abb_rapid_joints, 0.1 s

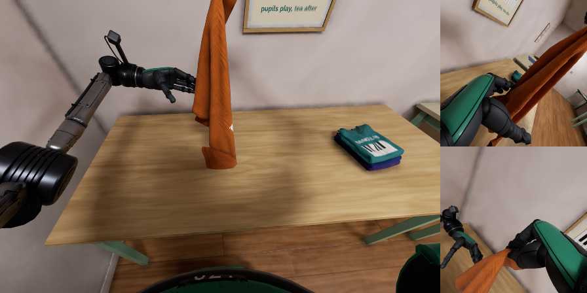R joints 118 38 -81 89 90 -62 34, 544 -40 610, 23 28 -93, 85 41 33, 0, tips 14 45 123, 23 51 126, 5 53 126, -12 47 122, -28 49 109. L joints 63 21 -33 49 114 -87 2, 553 64 382, -63 -72 -30, -75 66 -1, 96, tips 15 10 123, 21 -102 126, 4 -104 126, -12 -104 122, -28 -102 104. Torso joints 365. Base. Camera 92 -6 623, 68 -5 -73, -7 -100 0
T_ROB_R: MoveAbsJ [118.2,38.5,-80.7,88.8,90.3,-62.2,33.6], vmax, fine, tool0;
T_ROB_R: g_MoveTo 0.0;
T_ROB_R: Set_thumb [13.8,45.1,123.3];
T_ROB_R: Set_index [22.6,51.5,126.0];
T_ROB_R: Set_middle [4.7,53.0,126.3];
T_ROB_R: Set_ring [-12.4,47.1,121.8];
T_ROB_R: Set_little [-27.6,49.3,108.7];
T_ROB_L: MoveAbsJ [63.4,20.6,-32.7,49.5,114.4,-86.9,2.0], vmax, fine, tool0;
T_ROB_L: g_MoveTo 96.0;
T_ROB_L: Set_thumb [14.7,9.9,123.4];
T_ROB_L: Set_index [21.0,-101.7,125.5];
T_ROB_L: Set_middle [4.0,-103.7,125.6];
T_ROB_L: Set_ring [-12.5,-104.1,121.9];
T_ROB_L: Set_little [-27.5,-101.8,103.7];
Set_torso [365.1];
Set_base [0.0,0.0,0.0];

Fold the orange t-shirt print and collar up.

T_ROB_R: MoveAbsJ [120.0,37.3,-79.7,86.6,91.4,-64.1,32.7], vmax, fine, tool0;
T_ROB_R: Set_thumb [21.9,84.5,97.5];
T_ROB_R: Set_index [17.5,24.2,111.2];
T_ROB_R: Set_middle [5.0,37.5,117.7];
T_ROB_R: Set_ring [-12.4,47.0,121.8];
T_ROB_R: Set_little [-27.5,50.1,108.7];
T_ROB_L: MoveAbsJ [64.4,21.3,-32.2,51.7,114.6,-86.9,4.6], vmax, fine, tool0;
T_ROB_L: g_MoveTo 95.9;
T_ROB_L: Set_thumb [14.8,10.0,123.4];
T_ROB_L: Set_index [21.1,-103.5,124.5];
T_ROB_L: Set_middle [4.1,-103.9,125.5];
T_ROB_L: Set_ring [-12.4,-104.2,121.8];
T_ROB_L: Set_little [-27.8,-102.9,103.1];
Set_torso [348.8];
Set_base [0.1,0.0,0.0];
